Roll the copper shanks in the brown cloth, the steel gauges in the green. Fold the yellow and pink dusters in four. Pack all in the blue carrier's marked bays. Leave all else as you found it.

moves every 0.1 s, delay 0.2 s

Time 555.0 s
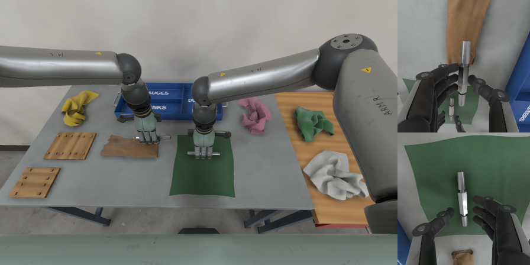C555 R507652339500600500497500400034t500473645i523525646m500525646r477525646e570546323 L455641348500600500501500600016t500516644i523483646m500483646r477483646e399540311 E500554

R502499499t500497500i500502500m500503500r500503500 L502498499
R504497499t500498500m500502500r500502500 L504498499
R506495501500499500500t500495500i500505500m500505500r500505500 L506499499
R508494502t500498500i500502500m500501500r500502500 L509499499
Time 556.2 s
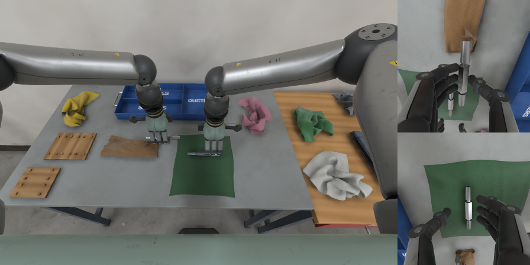C555 R517647342500600500499500400049t500466645i523533646m500533646r477533646e577541321 L466643349500600500500500600016t500516644i523483646m500483646r477483646e407541315 E500554

R515495504t500496500i500504500m500504500r500504500e511497497 L518500500
R516497504t500498500i500501500m500502500r500502500 L518500499
R517497505t500495500i500505500m500505500r500505500 L520500499
R518497506t500498500i500501500m500501500r500501500 L523501500t500483492r500511496
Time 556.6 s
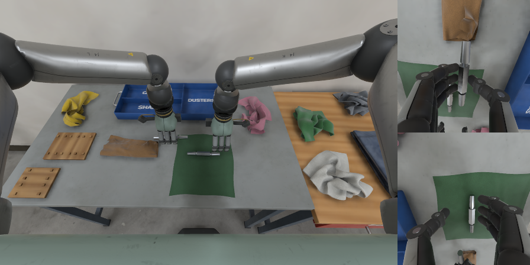C555 R524644345500600500500500400056t500463645i523536646m500536646r477536646e583539319 L474643349500600500501500600016t500516644i523483646m500483646r477483646e413541317 E500554

R520497507t500496500i500504500m500504500r500504500 L527502500500501500500
R522498507t500498500i500502500m500501500r500501500 L529502500
R522498507t500495500i500505500m500505500r500505500 L530503500
R521498506t500498500i500501500m500501500r500501500 L529504500500501500500
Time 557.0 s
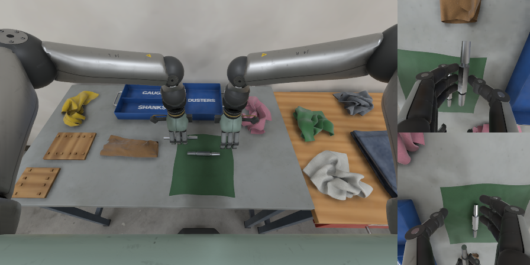C555 R532643348500600500500500400062t500459645i523539646m500539646r477539646e589538317 L484644349500600500501500600016t500516644i523483646m500483646r477483646e422543320 E500554

R520498505t500496500i500504500m500504500r500504500 L528504499
R519499505t500499500i500501500m500501500r500502500 L526504499
R516499504t500495500i500505500m500505500r500505500 L523505499
R514498502t500498500i500501500m500501500r500501500 L519507499501501500500
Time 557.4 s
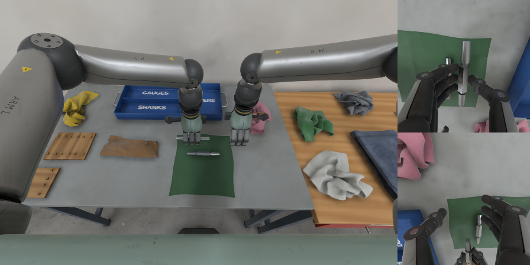C555 R541643351500600500500500400068t500456645i523542647m500542646r477542646e595537315 L497646350500600500502500600016t500516644i523483646m500483646r477483646e434546322 E500554

R511498500t500495500i500504500m500504500r500504500 L514511499
R508499499t500499500i500501500m500501500r500501500 L510514499
R505499499t500496500i500505500m500505500r500505500 L507515499
R503499499t500493500i500507500m500507500r500507500 L505514499
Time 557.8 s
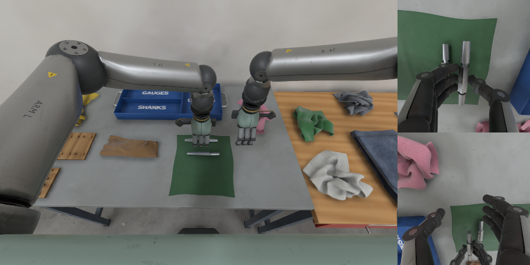C555 R547643352500600500500500400074t500453645i523545647m500545646r477545646e599537313 L505651350500600500503500600016t500516644i523483646m500483646r477483646e442549323 E500554

R502499499t500490500i500510500m500510500r500510500 L502508499
Rt500488500i500511500m500511500r500511500
Rt500487500i500511500m500511500r500511500
Ri500508500m500508500
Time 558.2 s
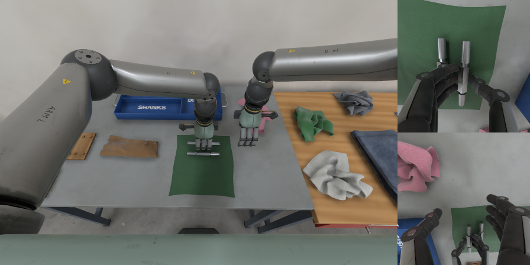C555 R549643352500600500500500400090t500446645i523553647m500553647r477553647e600537312 L507657350500600500503500600016t500516644i523483646m500483646r477483646e446553323 E500554

hold
Rt500498500
R498499499
R497499499
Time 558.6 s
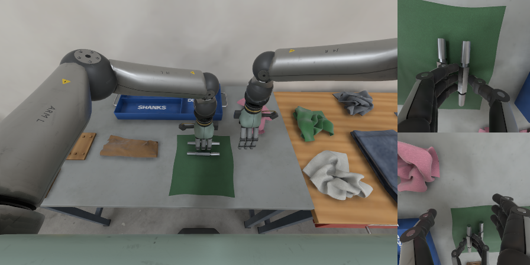C555 R549643352500600500500500400109t500436645i523562647m500562647r477562647e600537312 L507656350500600500503500600016t500516644i523483646m500483646r477483646e446553323 E500554

L498498499
hold
hold
hold
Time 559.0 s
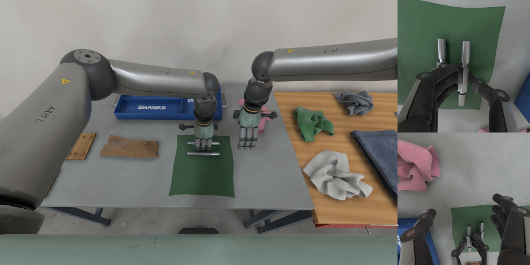C555 R548643352500600500500500400109t500435645i523563647m500563647r477562647e600537312 L506656350500600500503500600016t500516644i523483646m500483646r477483646e446553323 E500554

L499499498e503499501
Re497498501 L499500498e503499500
L499501499e504501501
L499502499
L499502498
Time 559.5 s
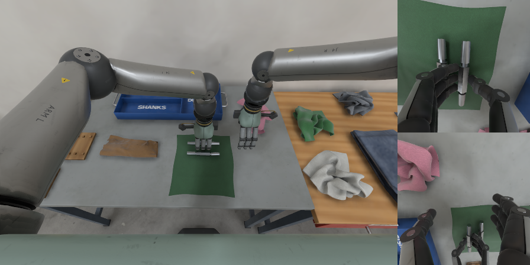C555 R548643353500600500500500400109t500435645i523563647m500563647r477562647e599536312 L506657350500600500503500600016t500516644i523483646m500483646r477483646e446552323 E500554

L499501498
L500501499
L499501499
L499501498
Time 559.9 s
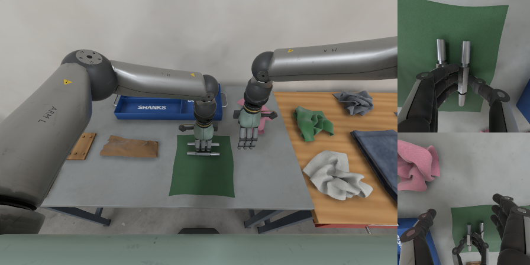C555 R548643353500600500500500400109t500435645i523563647m500563647r477562647e599536312 L506658350500600500503500600016t500516644i523483646m500483646r477483646e446553323 E500554

L499501498
L499501499
L499501499
L500502499
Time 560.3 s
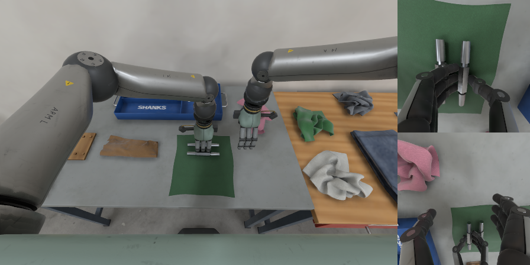C555 R548643353500600500500500400109t500435645i523563647m500563647r477562647e599536312 L506659350500600500503500600016t500516644i523483646m500483646r477483646e447554323 E500554

L500502498
L499502498499500499500
L499498499500500500500
hold
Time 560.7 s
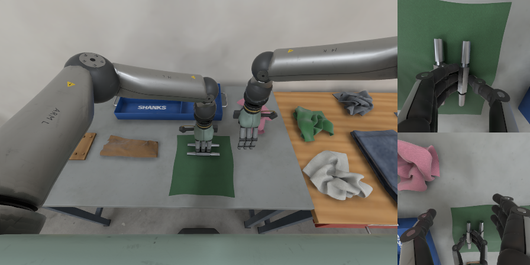C555 R548643353500600500500500400109t500435645i523563647m500563647r477562647e599536313 L507660350500600500503500600016t500516644i523483646m500483646r477483646e447555323 E500554

hold
Li500510496r500510496
hold
hold
Rt500499500i500501500m500501500r500502500 L499499498500500499500
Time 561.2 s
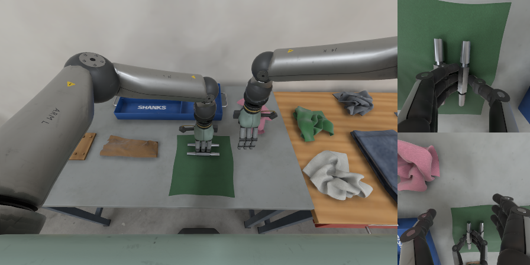C555 R548643353500600500500500400109t500435645i523563647m500563647r477562647e599536312 L506660350500600500503500600016t500516644i523483646m500483646r477483646e447555323 E500554

hold
Rt500498500i500502500m500502500r500502500 Lt500484493i500509497m500508498
R498499498m500502500
R497499498t500498500i500503500m500503500r500502500 L499499498499500500500t500492497i500504499m500504499r500505499
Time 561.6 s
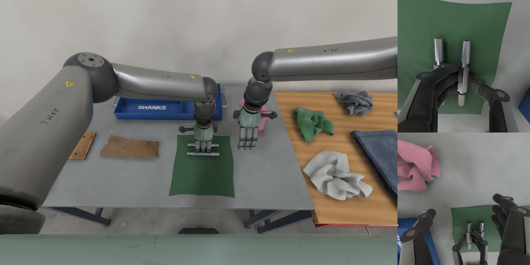C555 R548643353500600500500500400111t500435645i523563647m500563647r477564647e599536312 L507660350500600500503500600016t500516644i523483645m500483646r477483646e446555323 E500554

R497499498i500502500m500502500 Lt500500499i500501500m500500499r500501500
R496499498t500498500i500502500m500502500r500502500 Lt500501500i500499500m500499500r500499500
R495499498
R493500499t500497500i500502500m500502500r500503500 L499496499
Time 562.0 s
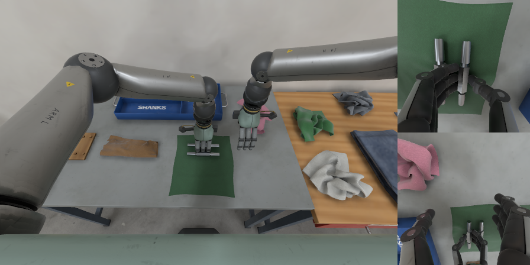C555 R547643352500600500500500400116t500433645i523566647m500566647r477566647e599536313 L506660350500600499503501600017t500517644i523482646m500482647r477482646e447555323 E500554

R490500499i500502500m500502500 L499490499
R487501499t500497500i500503500m500502500r500502500 L499483499t500502500i500497500m500497500r500497500
R485501499m500502500r500502500 L498479499t500506500i500495500m500495500r500495500
R486501499t500498500 L496481500t500505500i500496500m500497500r500497500
